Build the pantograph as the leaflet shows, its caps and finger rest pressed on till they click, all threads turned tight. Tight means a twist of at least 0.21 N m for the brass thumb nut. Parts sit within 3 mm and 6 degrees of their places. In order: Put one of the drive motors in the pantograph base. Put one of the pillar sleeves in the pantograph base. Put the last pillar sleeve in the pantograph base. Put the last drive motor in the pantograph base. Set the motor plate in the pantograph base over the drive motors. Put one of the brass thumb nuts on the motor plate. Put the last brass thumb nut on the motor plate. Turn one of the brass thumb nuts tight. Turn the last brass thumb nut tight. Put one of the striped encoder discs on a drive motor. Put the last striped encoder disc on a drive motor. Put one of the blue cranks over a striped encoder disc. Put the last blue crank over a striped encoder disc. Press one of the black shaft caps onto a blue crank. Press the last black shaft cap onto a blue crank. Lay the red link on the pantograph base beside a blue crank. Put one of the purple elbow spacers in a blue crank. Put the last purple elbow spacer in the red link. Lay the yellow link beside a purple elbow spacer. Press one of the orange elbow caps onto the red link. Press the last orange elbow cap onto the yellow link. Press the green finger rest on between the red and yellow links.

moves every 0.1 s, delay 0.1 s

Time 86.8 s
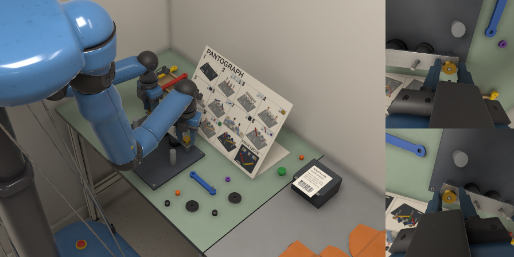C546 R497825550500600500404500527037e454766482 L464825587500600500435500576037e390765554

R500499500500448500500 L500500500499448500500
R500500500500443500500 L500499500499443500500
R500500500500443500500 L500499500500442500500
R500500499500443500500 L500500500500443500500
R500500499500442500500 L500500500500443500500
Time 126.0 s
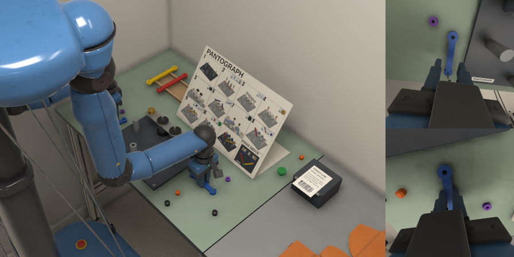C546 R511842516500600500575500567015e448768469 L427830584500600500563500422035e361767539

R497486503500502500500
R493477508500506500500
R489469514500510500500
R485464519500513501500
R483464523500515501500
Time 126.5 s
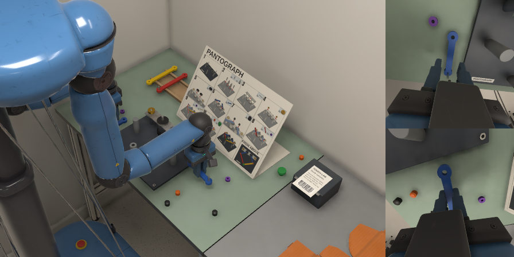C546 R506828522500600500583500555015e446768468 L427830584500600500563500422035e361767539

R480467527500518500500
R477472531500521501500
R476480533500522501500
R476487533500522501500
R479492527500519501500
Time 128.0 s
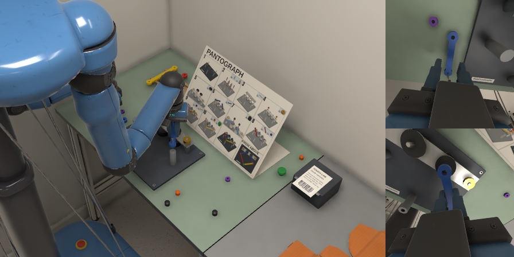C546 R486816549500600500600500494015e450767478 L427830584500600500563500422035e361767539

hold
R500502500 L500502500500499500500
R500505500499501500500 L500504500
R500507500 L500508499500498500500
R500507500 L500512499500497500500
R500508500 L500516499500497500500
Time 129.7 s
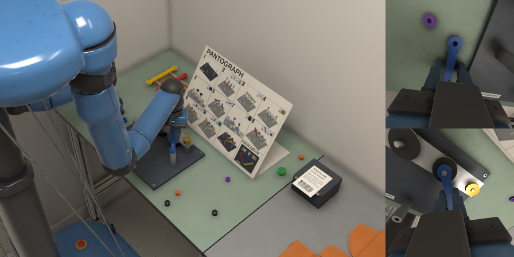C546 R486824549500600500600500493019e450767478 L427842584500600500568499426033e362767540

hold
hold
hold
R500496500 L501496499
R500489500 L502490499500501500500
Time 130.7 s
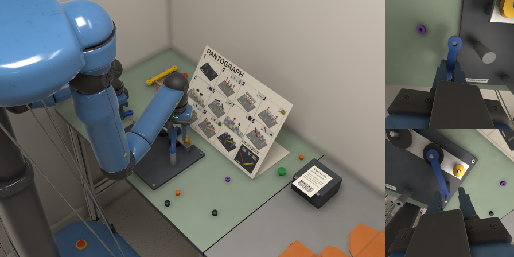C546 R492811538500600500598500480036e448767472 L436825581500600500550500414015e366767543

R525509454500516500500 L539472491500525500500
R525516454499516500500 L539480491500525500500
R524519454499516500500 L532487493500521500500
R524519455499515499500 L524491495499516500500
R524518455499515499500 L519494495499512500500
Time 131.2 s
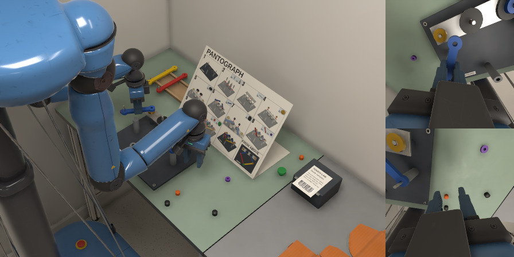C546 R505819513500600500588501452036e442768465 L455814577500600500511500401015e381767550

R524518454500516500500 L517496496500511500500
R524519454500516499500 L516498496500511500500
R522518458499514499500 L513501497500508499500
R519515465499512500500 L507507499500504499500
R515511473499509500500 L502508500
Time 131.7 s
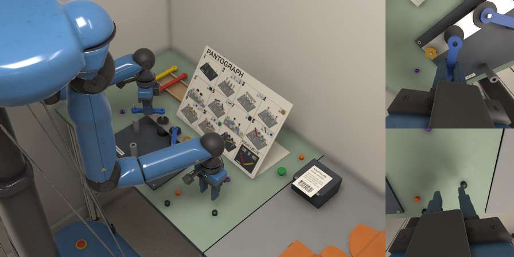C546 R517828490499600501571501430036e441768466 L462815575500600500495500400015e387766551

R510507482499506499500
R505504490499503499500
L499500500
hold
hold
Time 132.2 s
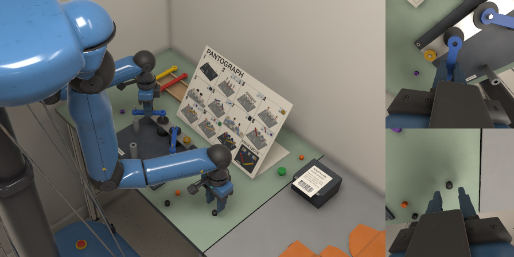C546 R520830484500600500567500426036e442768466 L462816575501600500495500400015e386766551

hold
R500501500 L500502500
R500504500 L499505500
R499508500 L499506500
R499511501 L500505500
R500514501500501500500 L500505500
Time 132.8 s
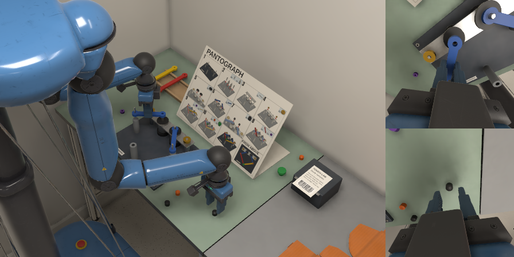C546 R520834485500600500567500426036e442768466 L462818575500600500495500400015e386766551

R500516500 L500505500500501500500
R500515500 L500508500
R500512500 L500510500
R500508500 L500509500
R500505500 L500506500
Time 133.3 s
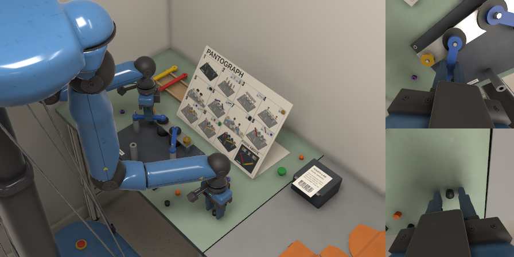C546 R520841485500600500566500425036e443768466 L462823575500600500494500400015e386766551

L500503499
hold
L500500500
hold
R500500500500500500464 L500500500500500500513
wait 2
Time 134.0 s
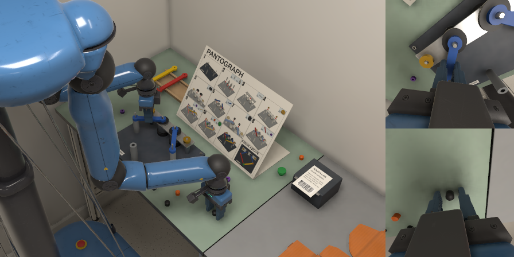C546 R520842485500600500566500425036e444768466 L462824575500600500494500400015e386766551

hold
hold
hold
hold
hold
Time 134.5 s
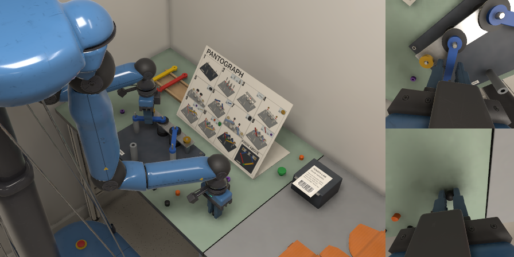C546 R520842485500600500566500425017e444768466 L462824575500600500494500400028e386766551

R499499500 L500499500
R498493503 L500494500
R497487507 L501487503500499500500
R492482520 L503481514500495500500
R485480533 L507479527500491500506
R481480542 L511482539500487500500
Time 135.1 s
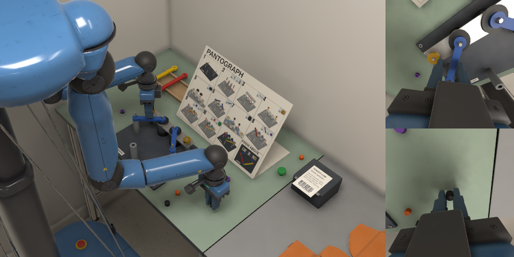C546 R516834493501600500566499425017e442768465 L464816581500600500501500400028e390766553

R480482546 L512487545500485500500
R480483548 L513489547500485500500
R479483548 L513489547500484500500
R479483547 L512488547501484500500
R479483547 L512488547501484500500
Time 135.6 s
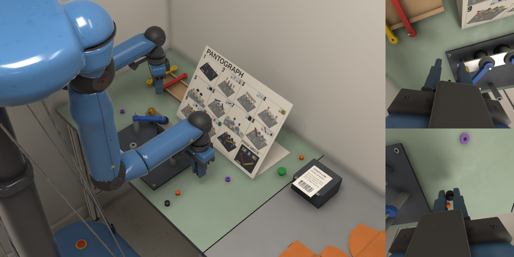C546 R505824519501600499566499425017e445768467 L471810607500600500531500405034e403760566

R479483547 L513489547500484500500
R479483548 L513489547500485500500
R479485548 L512489547501485500500
R480486547 L512489545501485500500
R483489541 L510490538500487500500
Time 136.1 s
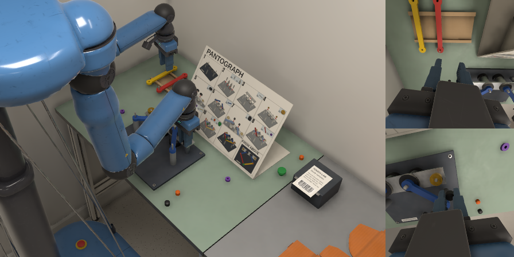C546 R493815548501600500566499425017e451767478 L479803635500600500560500420034e416747583

R486491532 L508491531500490500500
R489493524 L506494521501493500500
R492495518 L504496512501496499500
R493498516
R493500515 L500498501
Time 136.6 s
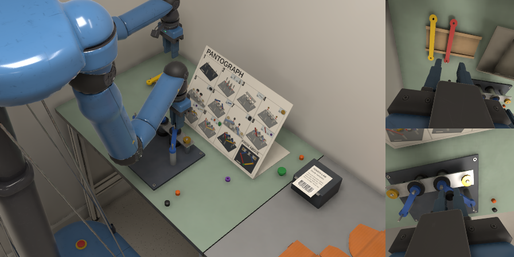C546 R488813559500600500566500425017e454765488 L481801644500600500567500426034e421738591

R495505510
R498509504
R500506501
hold
hold
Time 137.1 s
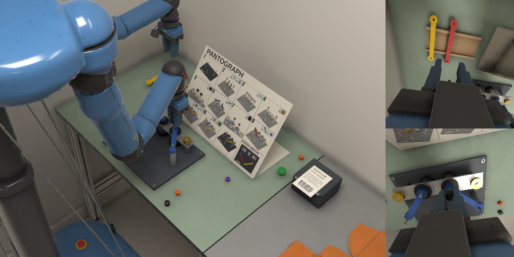C546 R487815562500600500566500425017e454764489 L481801644500600500567500426034e421739591

hold
hold
R499503499
R499506499
R499507499
R500506500
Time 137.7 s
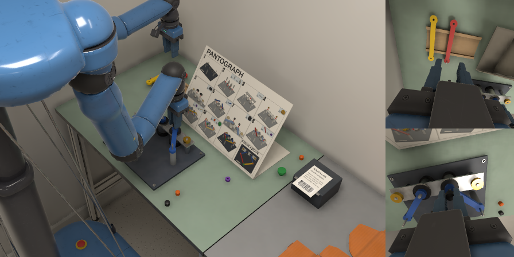C546 R486817562500600500566500425017e454764489 L481801644500600500567500426034e421739591

R500506500
R500506500
R500507500 L500500500
R500508500
R500509499
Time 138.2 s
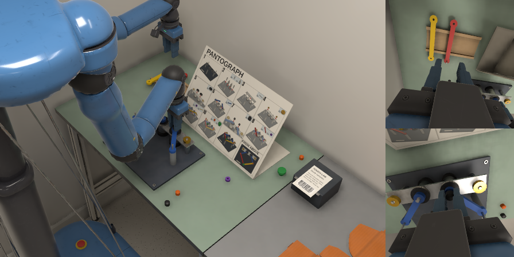C546 R486820562500600500566500425017e454764489 L481801643500600500567500426034e421738591

R500512499
R500511499
R500508499
R500504499
R500500499
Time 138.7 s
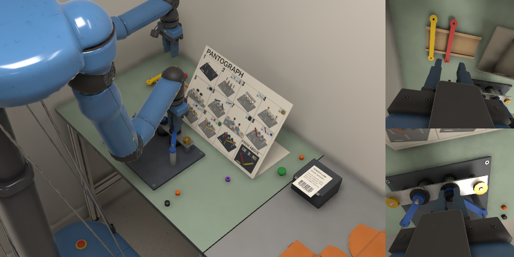C546 R486821562500600500566500425017e454764489 L481801643501600500567500426034e421739591

R500497499
R500494499
R500493499
hold
hold
R500497500
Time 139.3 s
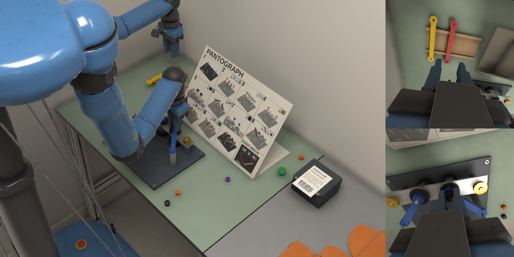C546 R486821562500600500566500425017e454764488 L481801644500600500567500426034e421739591

R500500500500500500513
R500501500
hold
hold
R500500500
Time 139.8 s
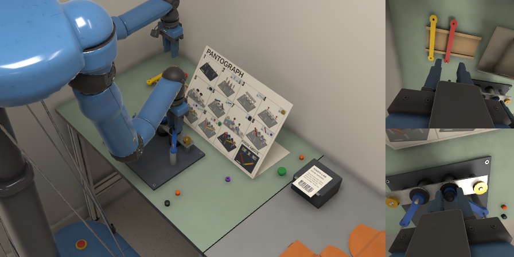C546 R486821562500600500566500425030e454764489 L481801643500600500567500426034e421739590

R500494500
R499487497
R498479488
R498475476500500500506
R497481462
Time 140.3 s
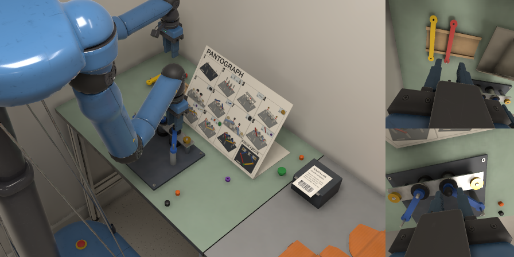C546 R486815558500600500566500425030e452765484 L481801644500600500567500426034e421739591

R496490452
R496496448
R496500448
R496508450
R496515451
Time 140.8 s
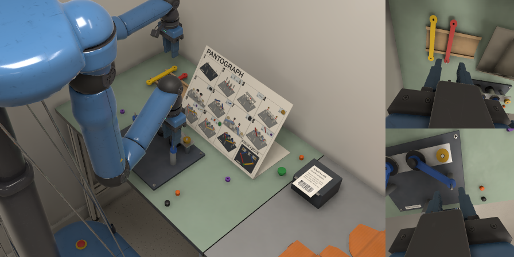C546 R484811532500600501566501425036e442768463 L481801643500600500567500426034e421739591

R496521453
R496524455
R497525456
R497524458
R497521463
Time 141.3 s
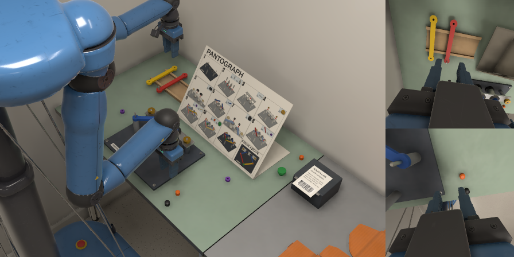C546 R482823506499600500566501425036e425764448 L481801644500600500567500426034e421739591

R497517470
R498511480
R499507488
R500503495
hold
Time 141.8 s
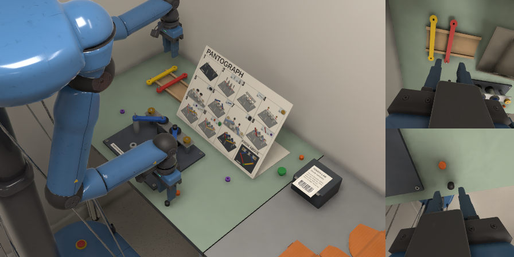C546 R481830494500600500566500425036e417762447 L481801644500600500567500426034e421739591

hold
R500506499
R500513499
R500519500
R500522500
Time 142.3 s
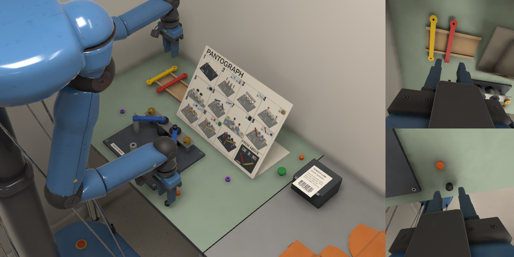C546 R481834494500600500566500425036e418762447 L481801644500600500567500426034e421739591

R500518500
R500512500
hold
hold
R500500500500500500464
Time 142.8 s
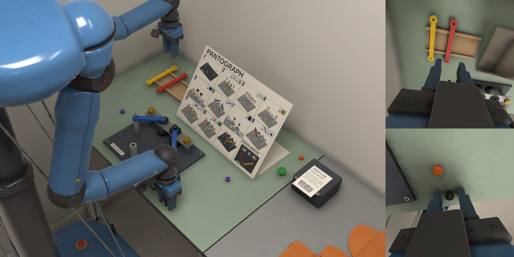C546 R481842494500600500566500425036e419762448 L481801644500600500567500426034e421739591

hold
hold
hold
hold
hold
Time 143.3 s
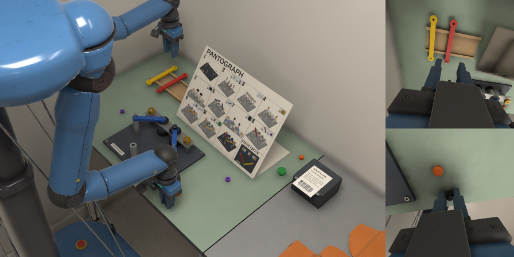C546 R481842494500600500566500425017e419762448 L481801644500600500567500426034e421739591

hold
hold
R499494502
R499487506
R499479515
R498473526
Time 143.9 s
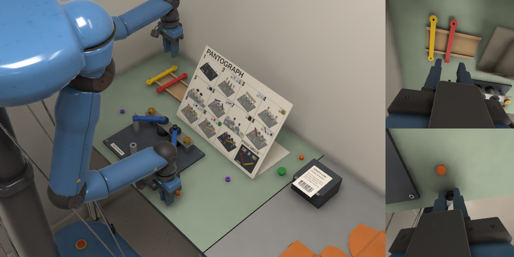C546 R481836497500600500566500425017e421762447 L481801644500600500567500426034e421739591

R497472535
R497472541
R497472543
R497473543
R496473542
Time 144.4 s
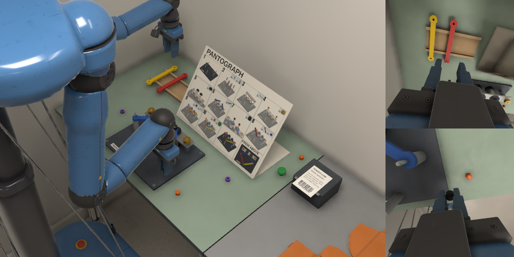C546 R479821519500600500566500425017e435766453 L481801644500600500567500426034e421739591

R496473543
R496478545
R496485547
R496493549
R496498549
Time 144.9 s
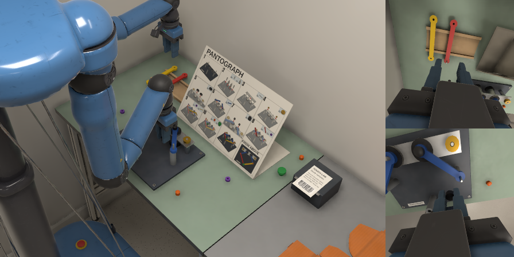C546 R477811548500600499566499425017e447767473 L481801644500600500567500426034e421739591

R497500548
R497501545
R497500535
R497500526
R498501519
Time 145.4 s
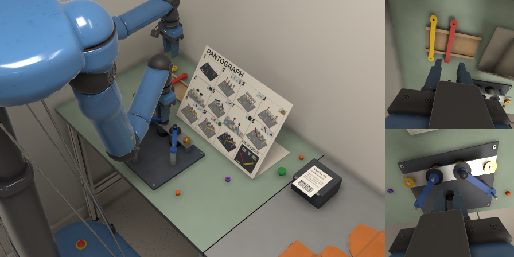C546 R475811567500600499566500425017e452764491 L481801644500600500567500426034e421739591

R499501516
R499502515
R498505514
R499508509
R500509503
